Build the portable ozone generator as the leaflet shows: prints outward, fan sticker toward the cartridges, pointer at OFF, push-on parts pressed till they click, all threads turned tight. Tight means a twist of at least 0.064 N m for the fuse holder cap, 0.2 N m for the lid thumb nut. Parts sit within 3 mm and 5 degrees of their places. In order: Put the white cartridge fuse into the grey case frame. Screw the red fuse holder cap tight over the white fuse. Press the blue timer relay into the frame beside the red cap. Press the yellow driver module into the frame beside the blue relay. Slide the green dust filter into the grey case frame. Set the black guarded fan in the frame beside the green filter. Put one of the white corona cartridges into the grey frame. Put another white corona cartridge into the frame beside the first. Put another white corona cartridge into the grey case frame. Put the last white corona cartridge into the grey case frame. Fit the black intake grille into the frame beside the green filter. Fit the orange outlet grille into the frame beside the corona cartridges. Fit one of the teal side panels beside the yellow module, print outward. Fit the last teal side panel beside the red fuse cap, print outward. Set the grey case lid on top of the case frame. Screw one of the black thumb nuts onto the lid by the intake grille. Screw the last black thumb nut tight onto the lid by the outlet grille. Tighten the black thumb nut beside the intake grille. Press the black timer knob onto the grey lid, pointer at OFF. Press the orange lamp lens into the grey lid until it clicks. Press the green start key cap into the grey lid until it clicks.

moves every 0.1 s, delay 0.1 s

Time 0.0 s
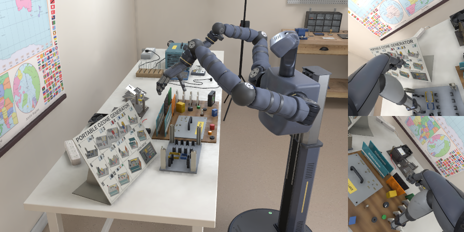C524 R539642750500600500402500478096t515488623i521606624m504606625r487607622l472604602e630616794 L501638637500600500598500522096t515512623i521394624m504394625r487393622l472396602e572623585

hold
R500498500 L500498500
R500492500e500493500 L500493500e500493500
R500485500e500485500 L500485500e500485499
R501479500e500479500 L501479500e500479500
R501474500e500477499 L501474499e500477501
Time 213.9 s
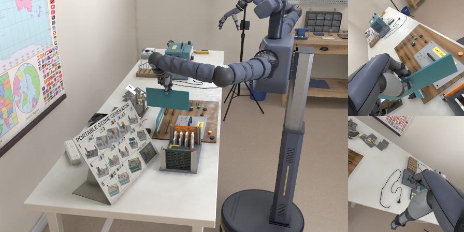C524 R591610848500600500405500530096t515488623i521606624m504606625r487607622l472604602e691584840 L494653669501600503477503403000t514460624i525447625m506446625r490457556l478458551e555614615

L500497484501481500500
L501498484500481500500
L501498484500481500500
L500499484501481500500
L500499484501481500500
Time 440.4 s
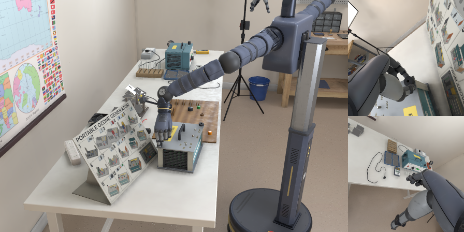C524 R641584862500600500417500555096t515488623i521606624m504606625r487607622l472604602e735560828 L488688602501600500509500600008t518470624i515437624m507457564r490459558l479460552e562603625

Lt498472489r499499499l500499499
L499500499500502501500
L499500499500508501500
L500500499500514500500m500499500r500498499
L500500499500511500500
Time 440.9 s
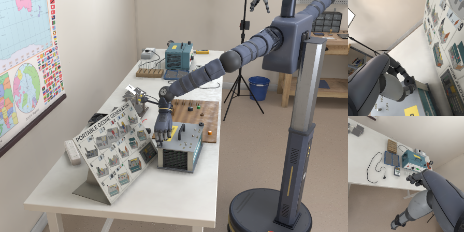C524 R641584862500600500417500555096t515488623i521606624m504606625r487607622l472604602e735560828 L488688602500600500517500599009t519470624i515437624m507456563r490458557l478458551e563601624

hold
Lt495473489i505527488
hold
L499500500500502500500
L500500499500506500500t494473489
L500500499500511500500
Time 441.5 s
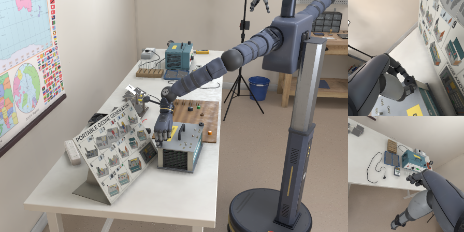C524 R641584862500600500417500555096t515488623i521606624m504606625r487607622l472604602e735560828 L488688602500600500524500597009t520470624i515437625m507455563r490457556l478458551e564599623

L500500499500509500500
Lt492473489i505528488
hold
hold
L500500499500507500500
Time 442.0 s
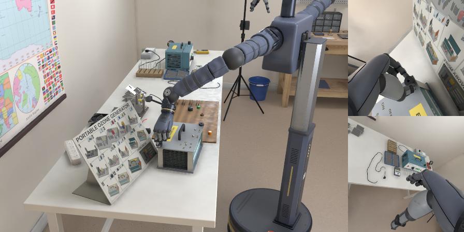C524 R641584862500600500417500555096t515488623i521606624m504606625r487607622l472604602e735560828 L488688602500600500533500594009t521470624i515437625m507455563r490457556l478458551e565598622

L501500499500512500500t490473488i505528487
L501500499500509500500
hold
hold
L500500499500507500500
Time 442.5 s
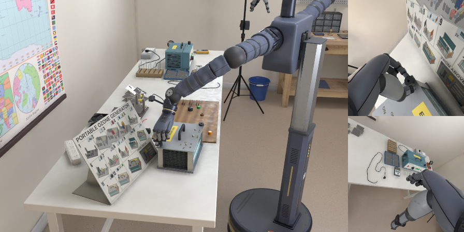C524 R641584862500600500417500555096t515488623i521606624m504606625r487607622l472604602e735560828 L488688602500600500542500591009t521470624i516437625m507455563r490457556l478458551e567596621

L500500499500512500500t489473488
L501500499500509500500
hold
Lt488473488
hold
L500500499500502500500
